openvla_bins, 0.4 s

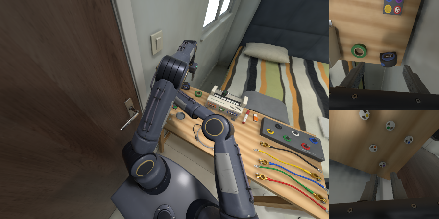R -47 28 763, -34 59 73, 3 78 -62, 25. L 158 -232 776, 13 42 90, -86 -41 31, 74. Camera 665, 0 -62 -79

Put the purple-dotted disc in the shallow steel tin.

127 132 134 128 128 128 58 128 128 128 128 128 128 171
